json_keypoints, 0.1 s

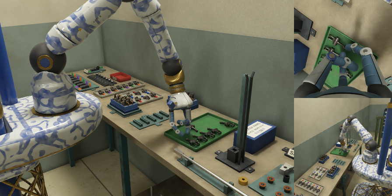R 450 -232 40, -6 -38 -92, -2 92 -38, 23, tips 0 28 102, 14 8 147, -13 7 147. Base. Camera -178 -898 539, 53 77 -37, 81 -58 -4
{"arm": {"points": [457.3, -186.3, 151.2, 450.8, -252.0, 48.7, 449.9, -211.9, 32.2], "thumb": [0.0, 28.2, 102.2], "index": [13.8, 7.6, 146.8], "middle": [-13.1, 7.4, 146.8]}, "base": [0.0, 0.0, 0.000]}

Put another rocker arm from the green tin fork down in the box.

{"arm": {"points": [455.7, -198.5, 136.0, 449.3, -264.4, 33.5, 448.5, -224.1, 16.9], "thumb": [0.0, 28.0, 101.5], "index": [12.9, 7.4, 146.2], "middle": [-13.1, 7.1, 146.4]}, "base": [0.1, 0.2, 0.000]}
